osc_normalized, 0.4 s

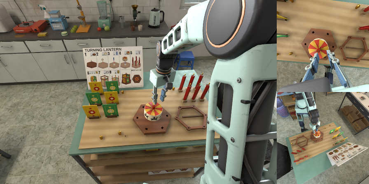R 480 169 197, 1 0 -100, 64 -77 1, 33. Base. Camera -1 156 720, 68 17 -71, 25 -97 0

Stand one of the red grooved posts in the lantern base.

[0.000, 0.000, 0.000, 0.000, 0.000, 0.000, 0.53, 0.154, -0.397, 0.151]
